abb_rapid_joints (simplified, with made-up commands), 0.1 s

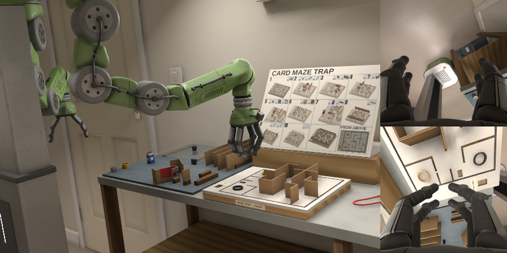R joints 23 -12 70 45 132 130 -56, 474 -370 111, -2 -1 -100, -97 25 1, 17, tips 18 -16 146, 18 17 147, -18 16 147, -18 -17 146. L joints 46 -27 75 61 125 142 -135, 341 467 137, 0 0 -100, 83 -55 0, 126, tips 18 74 147, 18 -74 147, -18 -74 147, -18 74 147. Torso joints 787. Base. Camera -624 -1189 462, 71 68 -18, 68 -73 -10
T_ROB_R: MoveAbsJ [23.2,-12.4,70.2,45.0,132.0,129.8,-55.7], v10, fine, tool0;
T_ROB_R: g_MoveTo 17.1;
T_ROB_R: Set_thumb [18.4,-16.2,146.3];
T_ROB_R: Set_index [18.4,16.9,146.9];
T_ROB_R: Set_middle [-18.4,16.4,146.7];
T_ROB_R: Set_ring [-18.4,-17.0,146.2];
T_ROB_L: MoveAbsJ [46.0,-26.6,75.3,61.3,124.5,141.9,-135.0], v10, fine, tool0;
T_ROB_L: g_MoveTo 126.1;
T_ROB_L: Set_thumb [18.4,74.0,146.6];
T_ROB_L: Set_index [18.4,-74.1,146.5];
T_ROB_L: Set_middle [-18.4,-74.1,146.5];
T_ROB_L: Set_ring [-18.4,74.1,146.5];
Set_torso [787.5];
Set_base [0.0,0.0,0.0];

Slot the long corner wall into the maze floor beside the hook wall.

T_ROB_R: MoveAbsJ [15.5,-18.9,71.6,51.7,130.5,133.0,-43.5], v400, fine, tool0;
T_ROB_R: g_MoveTo 16.9;
T_ROB_R: Set_thumb [18.4,-16.3,146.3];
T_ROB_R: Set_index [18.4,16.9,146.8];
T_ROB_R: Set_middle [-18.4,16.6,146.6];
T_ROB_R: Set_ring [-18.4,-17.1,146.2];
T_ROB_L: MoveAbsJ [46.0,-26.7,75.3,61.3,124.6,141.9,-135.0], v10, fine, tool0;
